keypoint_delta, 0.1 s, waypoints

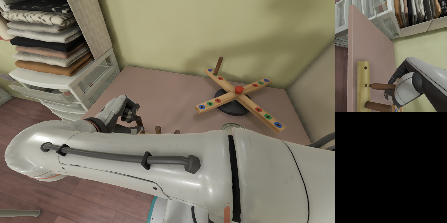R -115 417 274, 58 77 27, -37 -6 93, 6, tips 22 45 176, 23 84 178, 9 62 91, -14 58 81, -31 59 73. Camera 558, 0 78 63, 100 0 0

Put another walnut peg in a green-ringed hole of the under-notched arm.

R500494500499500506503500494t502514496i502488496m500500498r500502499l501500500
